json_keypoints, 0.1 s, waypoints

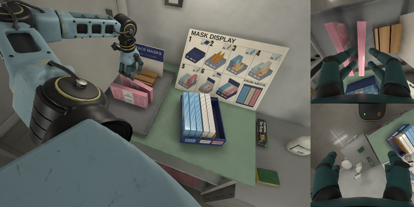R 440 -164 406, 0 0 -100, 0 100 0, 112, tips 19 -66 131, 19 66 131, -19 66 131, -19 -66 131. L 341 535 145, 0 0 -100, 95 30 0, 28, tips 19 22 131, 19 -22 131, -19 -22 131, -19 22 131. Base. Head 51 54. Camera 98 59 640, 36 45 -82, 78 -62 0
{"right": {"points": [440.0, -163.7, 526.3, 440.0, -229.6, 406.3, 440.0, -97.9, 406.3], "thumb": [18.6, -65.9, 131.1], "index": [18.6, 65.7, 131.2], "middle": [-18.6, 65.7, 131.2], "ring": [-18.6, -65.7, 131.2]}, "left": {"points": [340.5, 535.3, 265.0, 363.5, 541.8, 145.0, 317.6, 527.6, 145.1], "thumb": [18.6, 22.2, 131.4], "index": [18.6, -22.1, 130.9], "middle": [-18.6, -21.8, 130.9], "ring": [-18.6, 21.7, 131.0]}, "base": [0.0, 0.0, 0.000], "head": [0.898, 0.951]}

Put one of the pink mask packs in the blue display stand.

{"right": {"points": [440.1, -164.4, 526.2, 440.0, -230.5, 406.3, 440.0, -98.8, 406.0]}, "left": {"points": [339.4, 535.6, 264.4, 362.4, 543.0, 144.5, 316.6, 528.5, 144.4], "index": [18.6, -21.7, 130.8], "middle": [-18.6, -21.4, 130.8], "ring": [-18.6, 21.8, 131.0]}, "base": [0.2, -0.2, -0.001], "head": [0.894, 0.949]}
